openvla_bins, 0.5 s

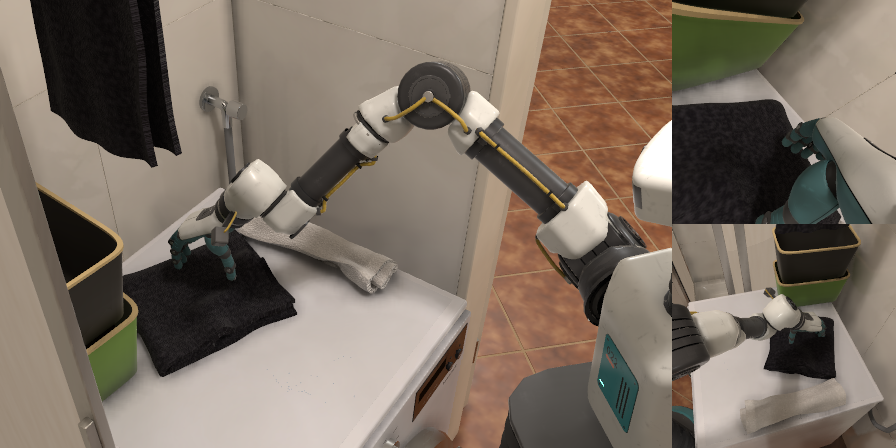R -232 76 1365, -1 76 65, -95 -22 24, 85, tips 15 -4 124, 21 96 125, 4 96 125, -13 96 122, -28 96 106. Camera 1029, 1 -76 -65

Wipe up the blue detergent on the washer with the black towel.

150 85 76 128 128 128 223 128 128 128 128 128 128 128 128 128 128 128 128 128 128 128
